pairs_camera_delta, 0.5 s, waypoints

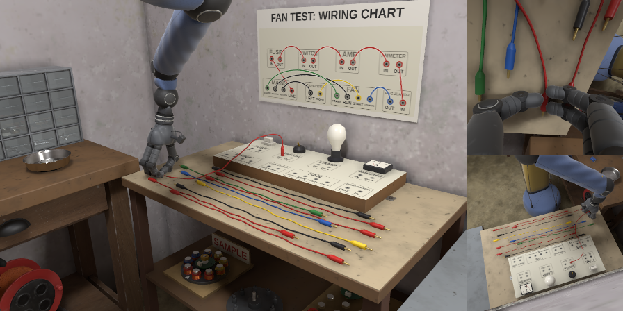R -248 65 1368, -13 96 26, -54 15 -82, 3, tips 0 -15 158, 15 10 160, -15 12 160. Base. Camera 496, -4 -95 -32

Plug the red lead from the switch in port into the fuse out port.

position x=+14 y=-48 z=-10 rotation rx=+3.5 ry=+12.9 rz=+10.8 grip=-3 thumb thumb_x=+0 thumb_y=+6 thumb_z=-3 index index_x=+0 index_y=-5 index_z=-2 middle middle_x=+0 middle_y=-6 middle_z=-3 | base forward=+0 left=+0 turn_left=+0.0
